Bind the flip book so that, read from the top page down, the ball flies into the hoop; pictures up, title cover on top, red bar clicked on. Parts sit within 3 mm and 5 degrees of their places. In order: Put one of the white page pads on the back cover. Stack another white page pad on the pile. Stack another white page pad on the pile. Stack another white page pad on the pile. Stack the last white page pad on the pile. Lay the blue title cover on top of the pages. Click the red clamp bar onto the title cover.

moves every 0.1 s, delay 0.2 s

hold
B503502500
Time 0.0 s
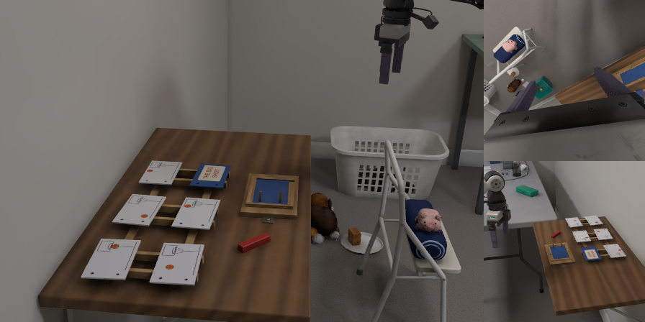C523 R591597598500600500454500411110e680555596

B509508500
B514512500
B511510500
hold
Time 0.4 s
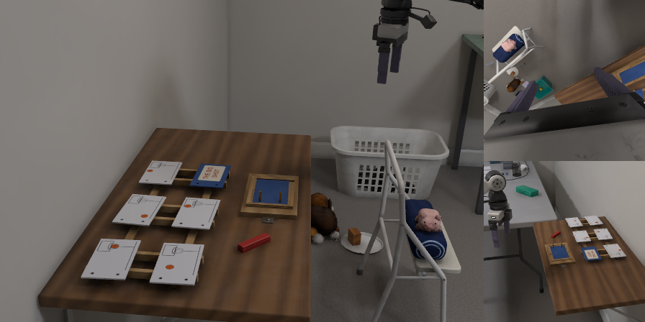C523 R588597598499600500454500411110e678555595

B501500500
B501500500
B502501500
B503503500
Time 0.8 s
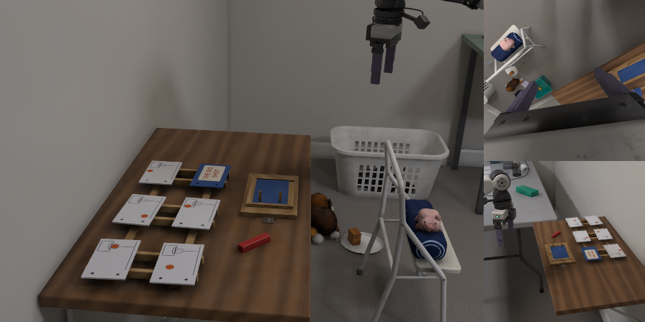C523 R585596597499600500454500411110e674555595

B504503500
B504504500
B505504500
B506505500
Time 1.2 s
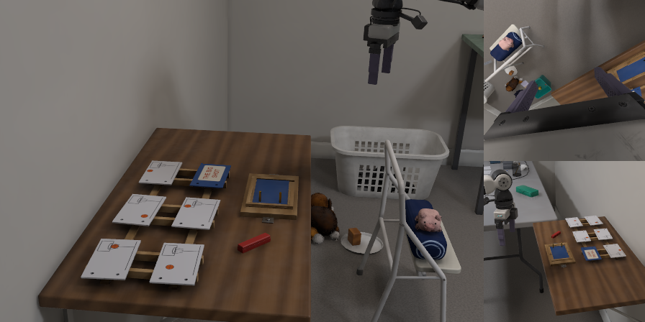C523 R583597597500600500454500411110e673555594

B506505500
B507506500
B507506500
B508506500
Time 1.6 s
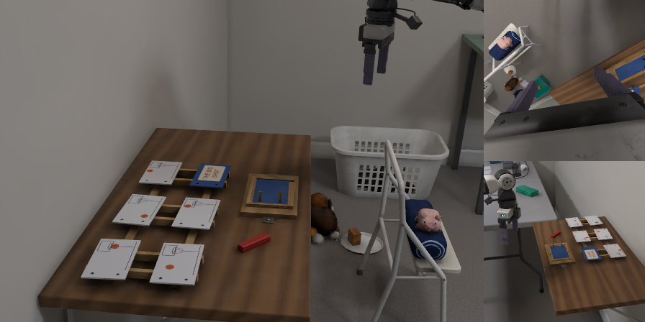C523 R580597596500600500454500411110e669555593

B508507500
B508507500
B508507500
B509507500
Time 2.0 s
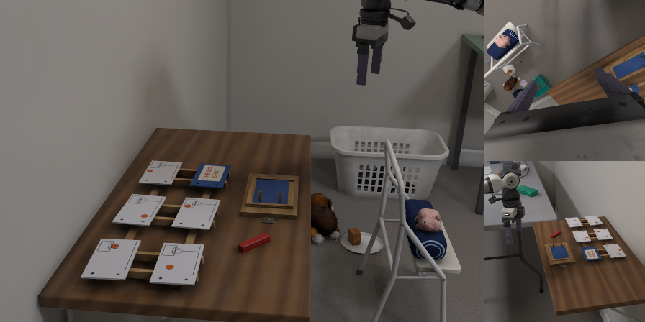C523 R576597595500600500454500411110e665555592

B509507500
B509507500
B508507500
B508508500
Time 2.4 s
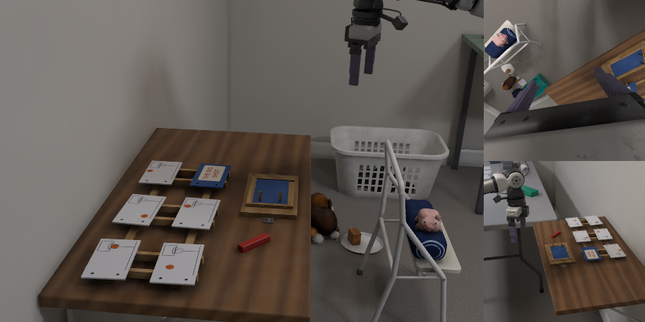C523 R571597594500600500454500411110e660555592

B508507500
B509507500
B508506500
B508506500
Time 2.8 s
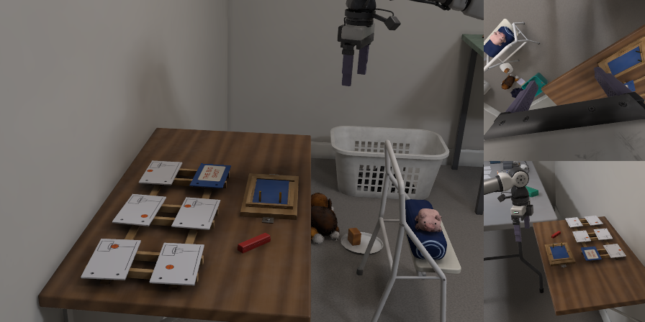C523 R567597593500600500454500411110e657555591

B507506500
B506506500
B506505500
B506505500
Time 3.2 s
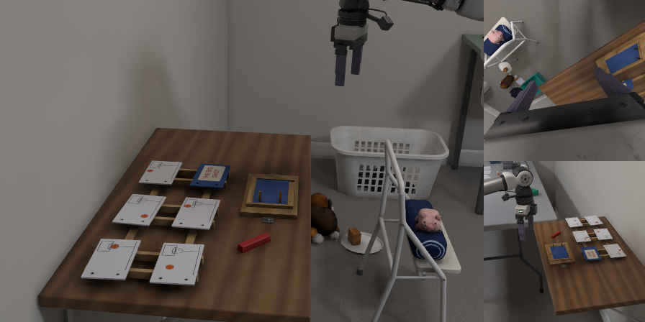C523 R563597592500600500454500411110e653555590

B505504500
B504504500
B503503500
B503502500
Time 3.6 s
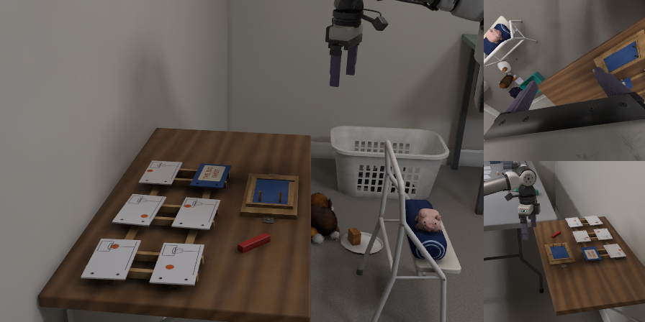C523 R560597591500600500454500411110e650555589

hold
B501501500
hold
hold
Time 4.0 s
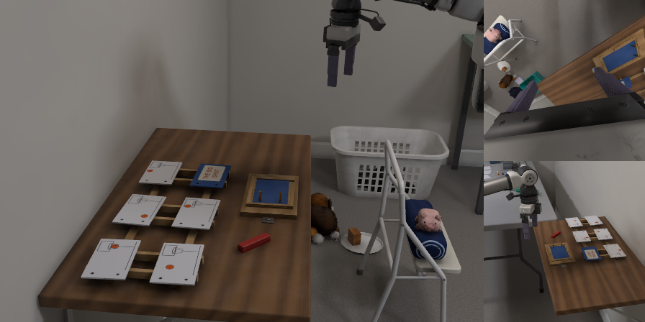C523 R559597591500600500454500411110e648555589

hold
hold
hold
hold
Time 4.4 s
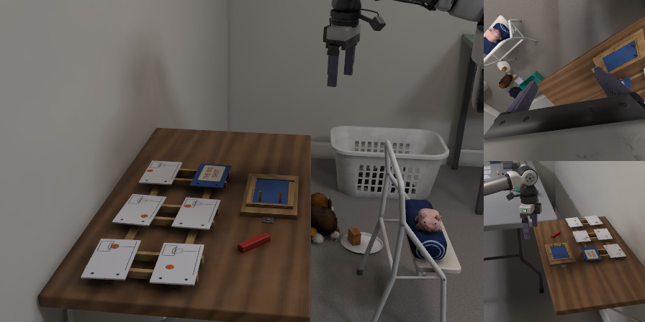C523 R559597591500600500454500411110e648555589

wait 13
B504500500
B516500500
B531500500
B538500500
B534500500
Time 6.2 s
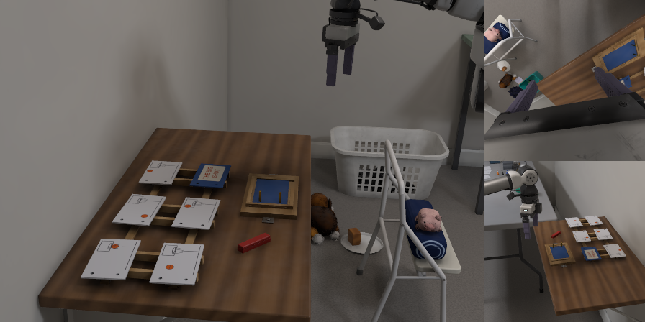C523 R558596592499600500454500411110e646555590

B519500500
hold
hold
hold
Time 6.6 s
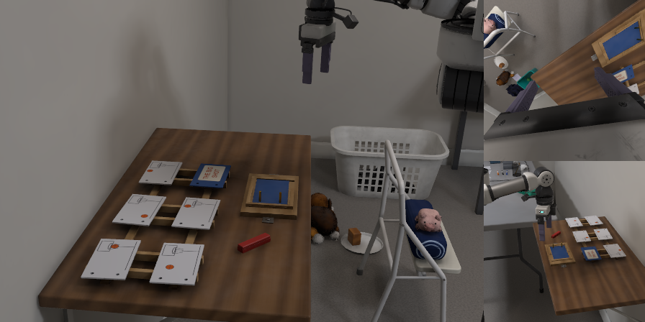C523 R545597598500600500454500411110e634555596

hold
hold
hold
R491504488500503500481
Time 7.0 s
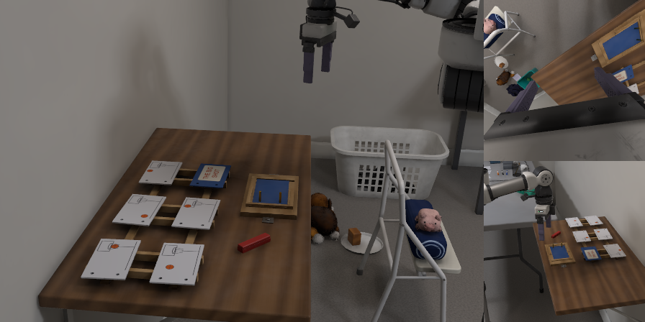C523 R546597598500600500454500411110e635555595

R481508475500507500500
R471512464500510500500
R468514459500511500500
R465514456500512500500
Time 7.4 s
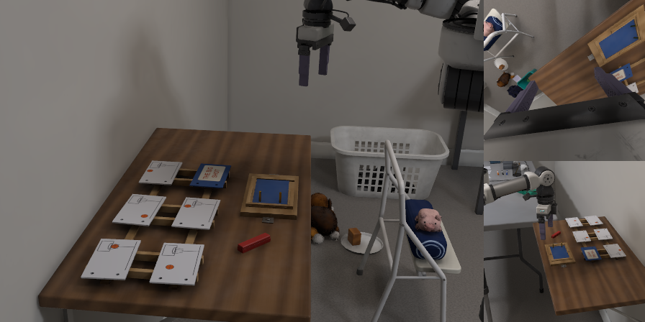C523 R542598593500600500450500413105e632554596

R465514455500512500500
R465514455500512500500
R465515455500512500500
R465515455500512501500
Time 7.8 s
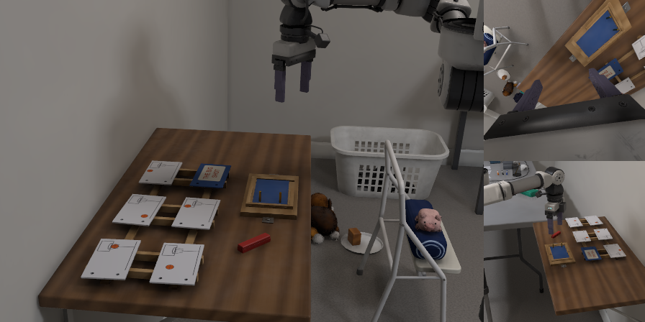C523 R528604576500600501436500423091e615552599

R465514456500512501500
R465514456499512500500
R464514455499512500500
R464514455500512501500
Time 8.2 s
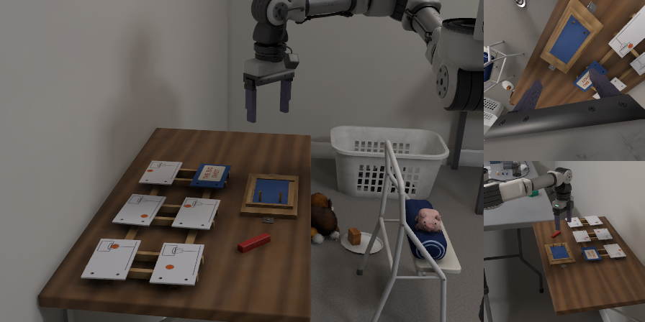C523 R513610557500600501424501435091e594550598

R465514455500512501500
R465514456500512501500
R465514456500512500500
R465514455500512500500
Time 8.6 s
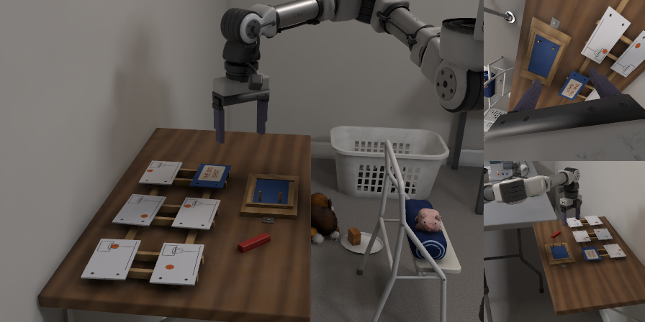C523 R498616539500600500414500449091e571550591

R464514455499512501500
R464514455499512501500
R465514456500512501500
R465514455500512501500
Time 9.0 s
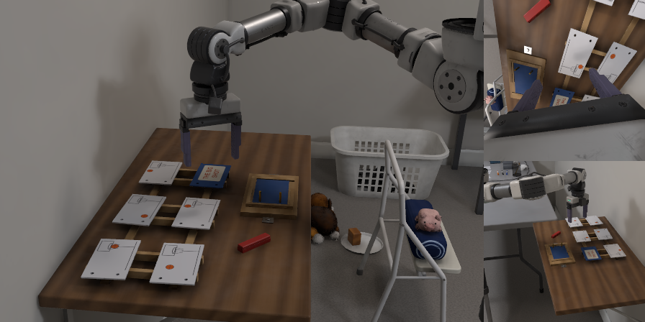C523 R483622520500600500406501465091e551553580

R464514455500512501500
R464514455500512500500
R464514455500512500500
R464514455500512501500
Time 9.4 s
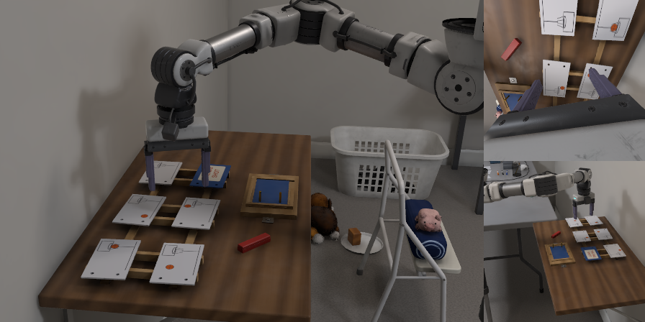C523 R469628502500600500402500481091e534557563

R465514457499512501500
R469515462499510501500
R475516470500508501500
R485513483500505501500
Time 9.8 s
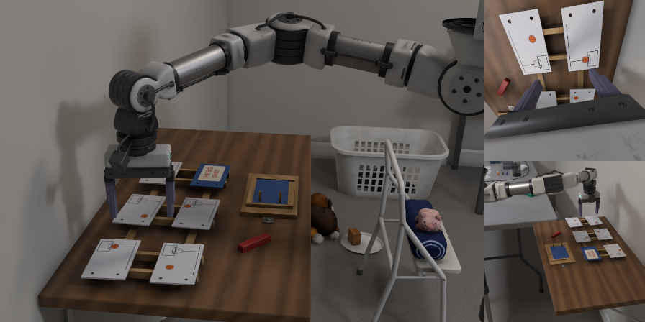C523 R454634484501600500400501499091e522564542

R494509494
R499505501
R500503501
hold
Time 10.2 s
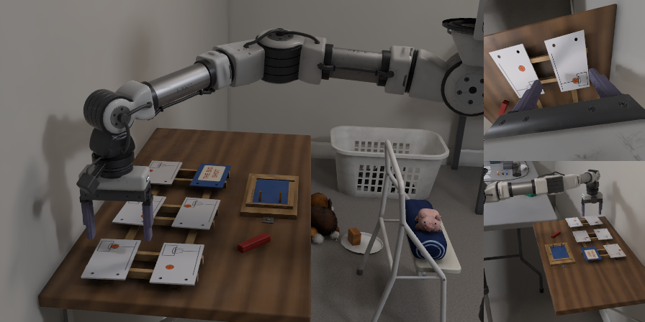C523 R447639476500600500400500507091e518568530

R500501500
hold
hold
hold
R493510498
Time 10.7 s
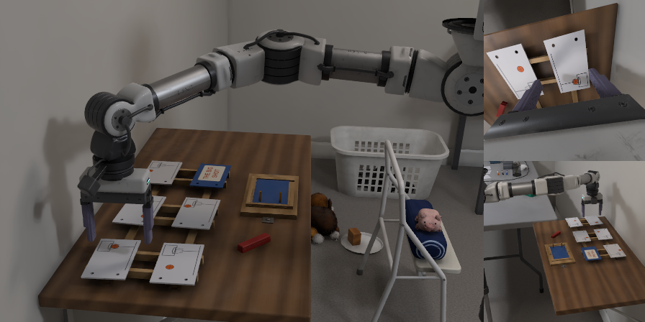C523 R447640476500600500400500507091e518569530

R487519495500499500500
R489523495
R495520498
R499511501
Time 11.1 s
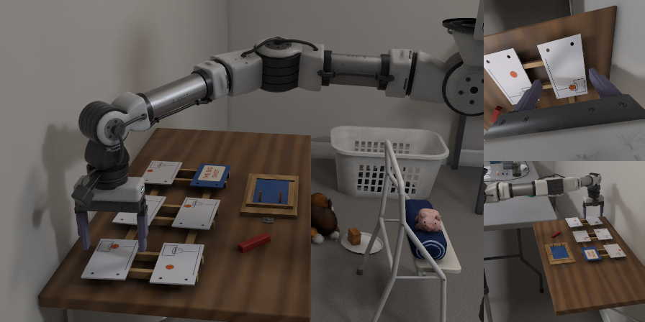C523 R444645474500600500400500506091e517572527

R500504501500500500500
R500500500
R500500499500500500481
hold
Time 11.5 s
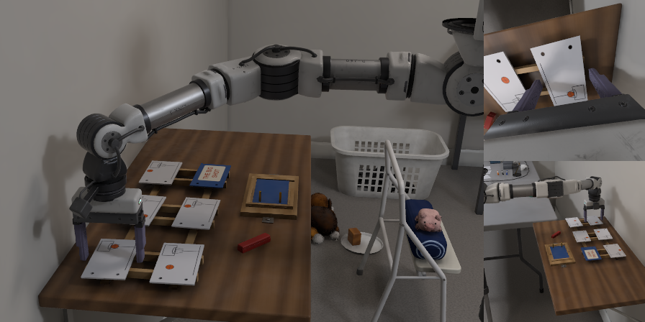C523 R443650475500600500400500506091e517575524

hold
hold
hold
hold
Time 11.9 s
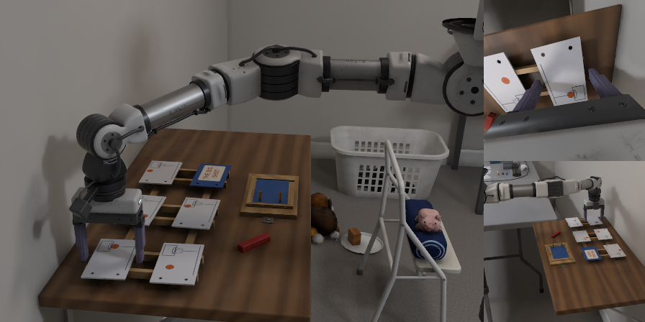C523 R443650474500600500400500506083e517575524

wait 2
R501482502
R504466505
R516468517
R529483530
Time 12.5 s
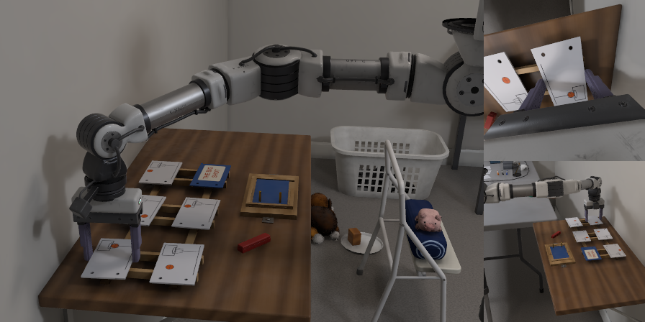C523 R443648474500600500400500506075e517574525

R535495539500501499500
R538498541
R539500541500501499500
R538501541
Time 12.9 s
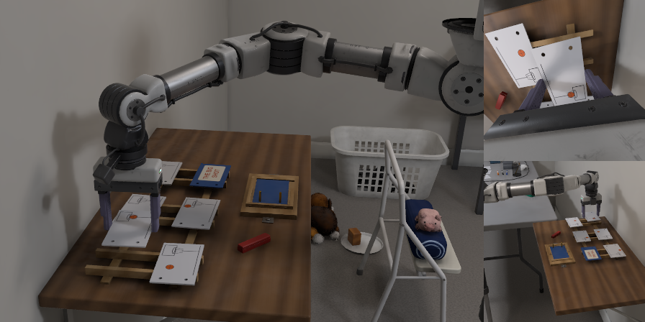C523 R453638485499600500400499506075e522566542

R538501541500501499500
R538501541
R538500541500501499500
R538501541
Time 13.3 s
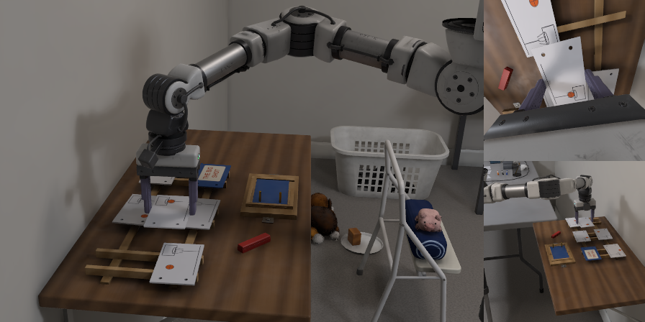C523 R469638501500600500400500507075e533562563

R538501541500501499500
R538501540
R538500540501501500500
R538500540501501500500e544489527
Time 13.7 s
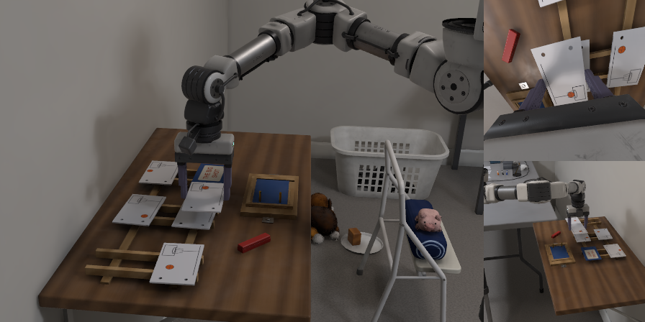C523 R484638517500600500400500508075e548558579

R537500540e546490525
R537500540500501499500e548492523
R537501540500501499500e549495520
R537501539e551494517
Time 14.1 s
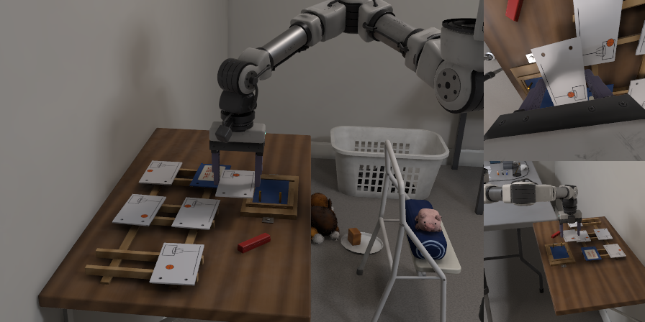C523 R500638534499600500400499509075e566554590

R532503534500501500500
R525506527
R514508515
R505508506
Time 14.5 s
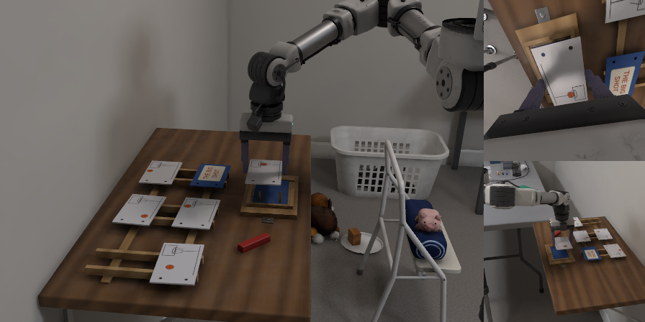C523 R515639549500600500401500511075e587552597

R500505501
R499503500
hold
hold
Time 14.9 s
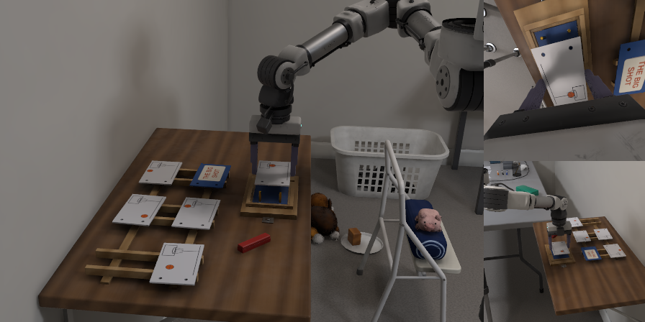C523 R519642553500600500401500511075e592553598

R500500500
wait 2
R498502489
R497503481
R497503484
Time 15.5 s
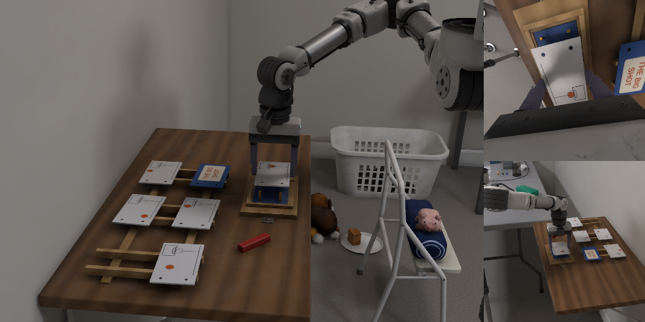C523 R519642553500600500401500511075e591553598

hold
hold
R500500500
hold
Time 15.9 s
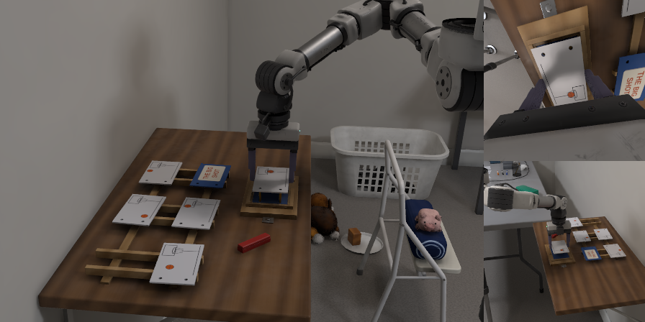C523 R518643548500600500401500511075e587554598

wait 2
R500502500
R500504499
R500507499
R500508500
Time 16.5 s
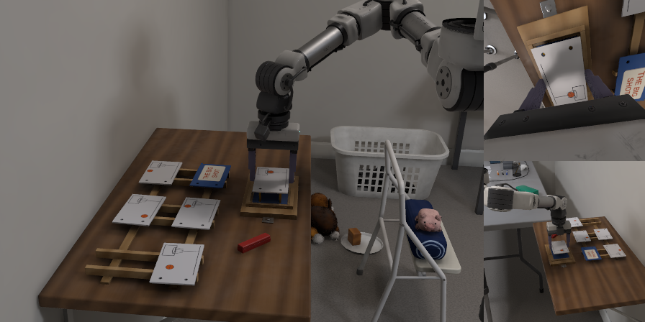C523 R518644548500600500401500511075e587554598

R500510501
R500510501500500500516
R500507500
hold
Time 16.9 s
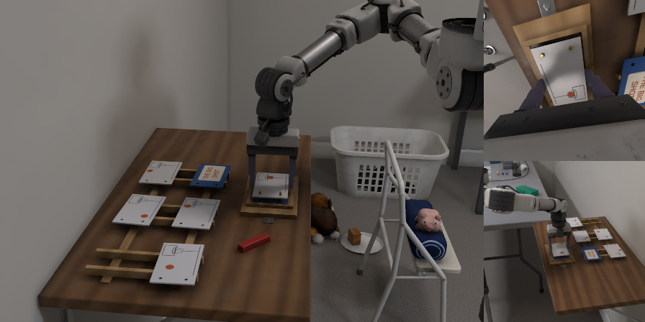C523 R518647548500600500401500511075e586556598

hold
hold
hold
hold
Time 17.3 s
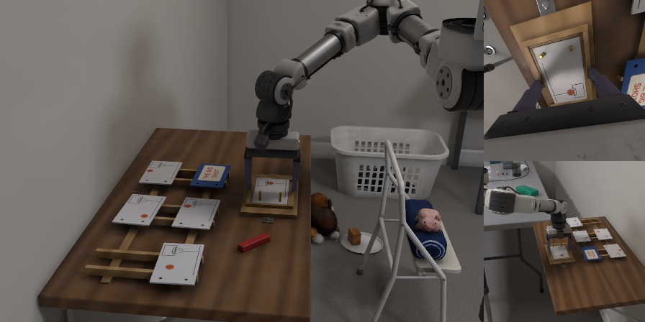C523 R518648548500600500401500511091e586557598

hold
R496485497
R491473493
R479477484500501500500
R468491475
R461499470500501499500
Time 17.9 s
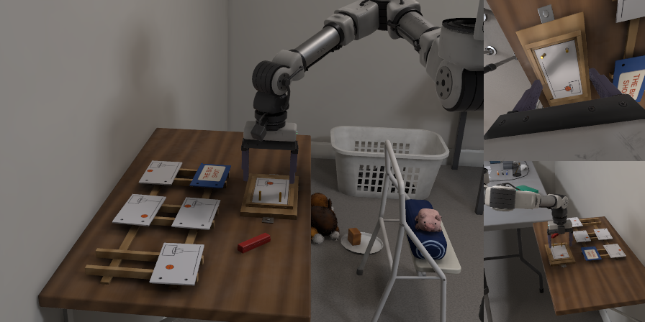C523 R515642546500600500401500511091e585554597

R460500469
R460499469500501500500
R460499469
R460499470500501501500
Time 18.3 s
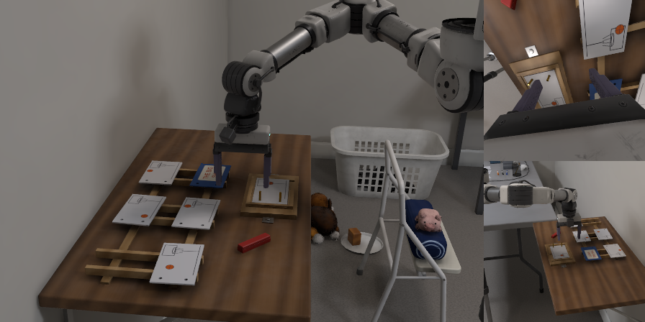C523 R499641534501600500401501512091e567555591

R461500471500501501500
R467503475
R475506481500501500500
R487507490
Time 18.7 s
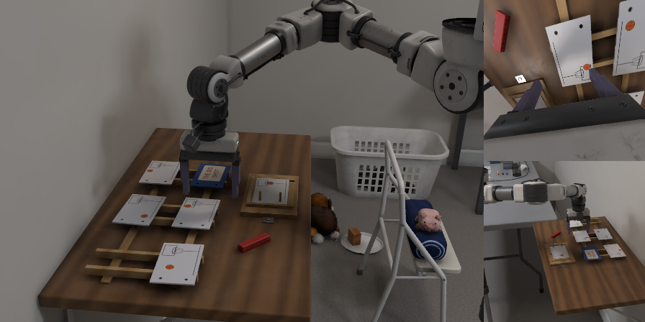C523 R481641521501600500401501514091e547559578

R495507496
R499505500
R500503500
hold
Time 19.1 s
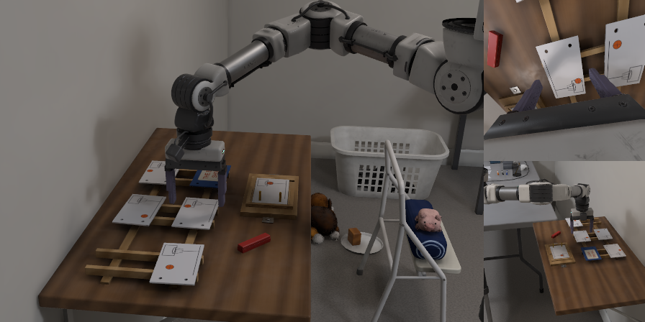C523 R478643518501600500401501515091e544561575

hold
hold
R500506500500500501500
R500512500
R500514500499500501500
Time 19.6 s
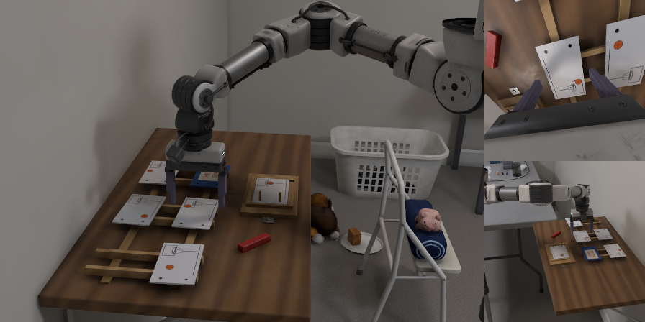C523 R478644518501600500401501515091e544562575

R500512500
R500507501
hold
hold
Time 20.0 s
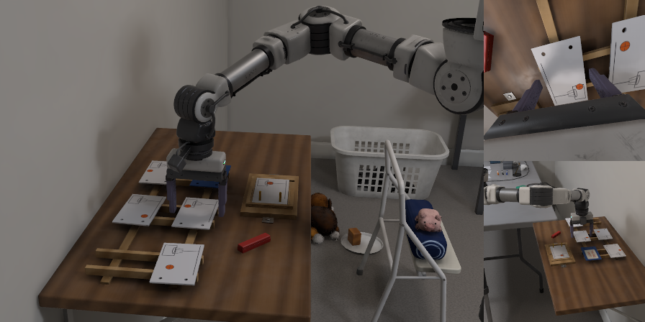C523 R478649518499600500401500515091e544564576

R500500500500500500481
hold
hold
hold
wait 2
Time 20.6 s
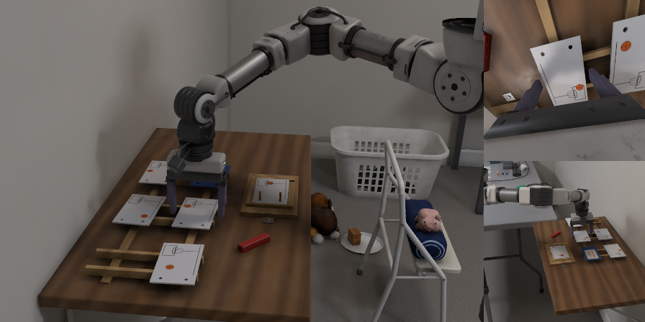C523 R478649518499600500401499514083e544565576

hold
R500500500500500500496
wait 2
R502483501
R506470505
R519472515500499500500
R533487525
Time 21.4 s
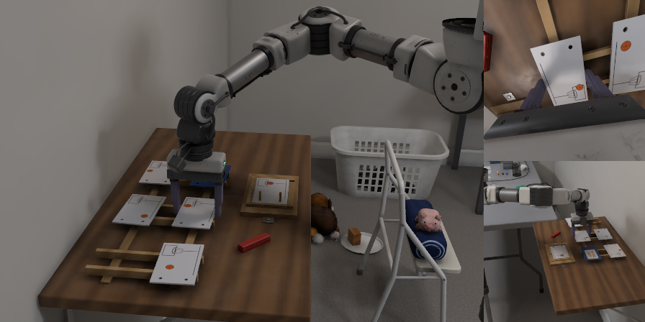C523 R478648518500600499401500515075e544563576

R540496531
R541499532500499499500
R541500531
R541501531
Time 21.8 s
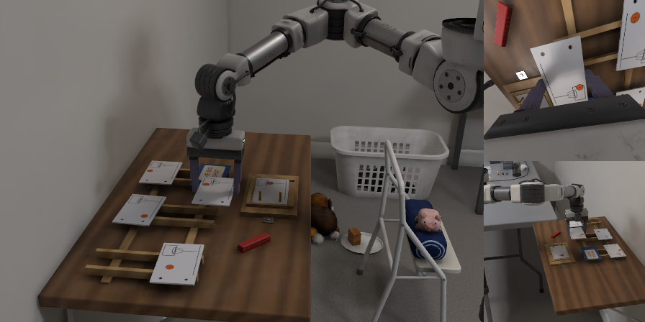C523 R489640527499600499401499514075e556557585

R541500531
R540501530500499499500
R534503526
R526507520
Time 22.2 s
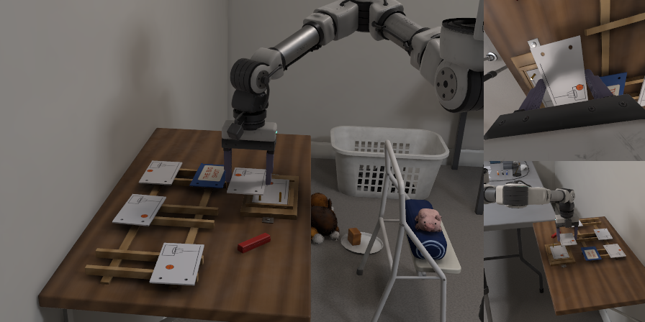C523 R507640540499600499401499513075e575554594

R514508511
R505508504
R500505500
R499503500
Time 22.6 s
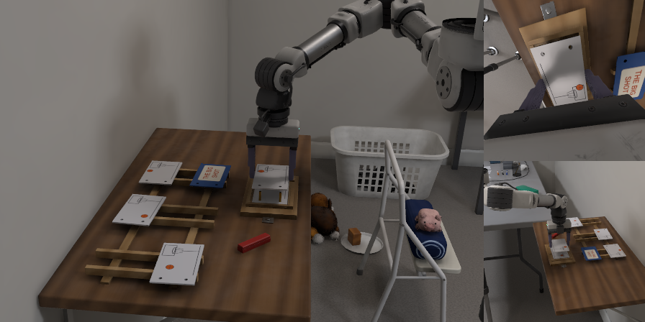C523 R518642548500600499401500512075e588554598

hold
hold
hold
R499502499500499500500
